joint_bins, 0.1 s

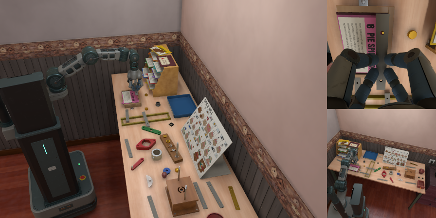R joints 87 7 56 51 0 74 51, 25 -687 109, 0 0 -100, -83 -56 0, 20, tips 0 -20 157, 20 0 156, 0 19 156, -21 0 157. Torso joints 586. Base. Camera -1553 -171 1184, 72 -34 -61, -42 -91 1

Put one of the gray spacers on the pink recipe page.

128 128 128 129 128 127 128 8 128 128 128 128 128 128 128 128 128 128 128 128 128 128 128 128
